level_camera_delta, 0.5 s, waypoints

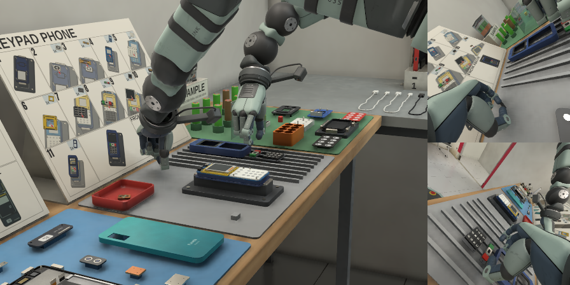R 74 323 1116, 5 100 -4, -41 -1 -91, 22, tips 13 16 90, 14 64 92, 5 37 62, -8 33 56. L -104 341 1033, -2 99 10, 34 10 -94, 3, tips 15 -27 90, 15 -48 91, 5 -37 57, -8 -35 50. Base. Camera 354, -1 28 96, 100 2 0

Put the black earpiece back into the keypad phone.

R500501500500500500501t500500500i500501500m500501499r500500500 L504501493497532528498t500498499i500502499m500500500r500500500 B500500500
